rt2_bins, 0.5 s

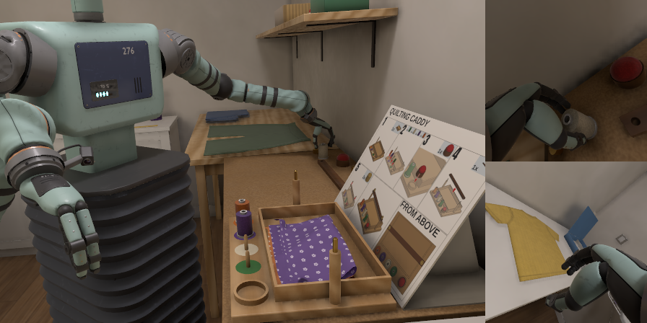R 400 -333 196, 25 -8 -96, 93 -26 26, 45, tips 13 10 105, 18 68 105, 3 68 105. L 235 769 52, 0 0 -100, -60 -80 0, 45, tips 13 -10 105, 18 -68 105, 3 -68 106. Base. Camera 793 -541 424, -56 78 -29, 82 57 -7

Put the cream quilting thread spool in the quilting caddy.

0 128 128 128 128 128 128 112 128 128 128 128 128 128 128 128 128 128 128 119 128 128 128 133 128 125 128 128 131 128 128 132 128 128 128 128
